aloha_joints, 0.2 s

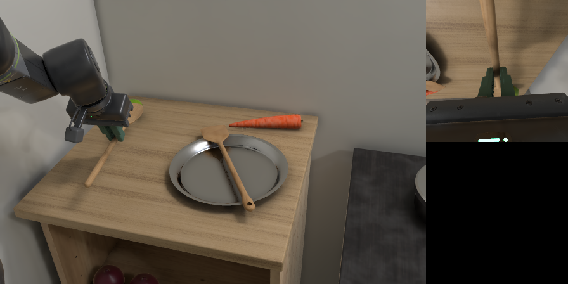R joints 20 45 80 -16 30 30, 631 -311 892, 36 -28 -89, 61 79 0, 10. Torso joints 409. Camera -189 -140 1400, 75 -36 -55, -46 -89 -5
[0.355, 0.791, 1.398, -0.275, 0.517, 0.515, 0.09, 0.409]

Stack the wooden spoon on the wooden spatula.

[0.473, 0.773, 1.391, -0.048, 0.510, 0.094, 0.00, 0.409]
